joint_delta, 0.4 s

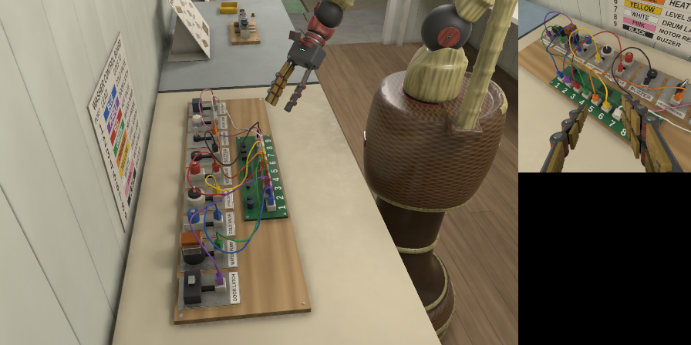R joints 3 -28 64 111 83 36 53, 465 137 206, 41 56 -72, 79 -62 -3, 54. Torso joints 291. Base. Camera 358 1230 807, 12 -78 -62, -99 -15 -1

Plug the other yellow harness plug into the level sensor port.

R646523429561331495565500 B500500500
